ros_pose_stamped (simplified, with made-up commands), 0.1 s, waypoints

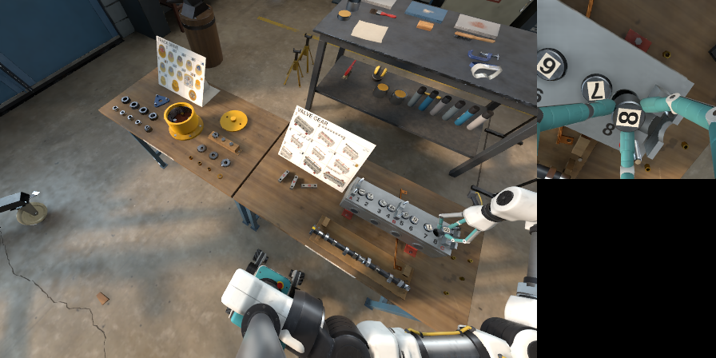R 579 -533 182, -1 -6 -100, -10 -99 6, 28, tips 0 -19 198, 19 11 199, -17 11 199. Base. Camera 95 17 1010, 39 21 -90, 46 -89 -1
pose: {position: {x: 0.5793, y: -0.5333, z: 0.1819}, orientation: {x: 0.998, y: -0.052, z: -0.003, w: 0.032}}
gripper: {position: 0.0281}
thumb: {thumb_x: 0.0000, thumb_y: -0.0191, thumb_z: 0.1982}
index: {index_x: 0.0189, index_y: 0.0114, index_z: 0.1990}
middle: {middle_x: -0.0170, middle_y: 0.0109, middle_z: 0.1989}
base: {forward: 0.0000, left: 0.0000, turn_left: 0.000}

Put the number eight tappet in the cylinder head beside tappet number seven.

pose: {position: {x: 0.5769, y: -0.5315, z: 0.1704}, orientation: {x: 0.998, y: -0.053, z: 0.000, w: 0.027}}
gripper: {position: 0.0137}
thumb: {thumb_x: 0.0000, thumb_y: 0.0054, thumb_z: 0.1894}
index: {index_x: -0.0163, index_y: -0.0095, index_z: 0.1821}
middle: {middle_x: 0.0177, middle_y: -0.0084, middle_z: 0.1829}
base: {forward: 0.0000, left: -0.0004, turn_left: 0.000}
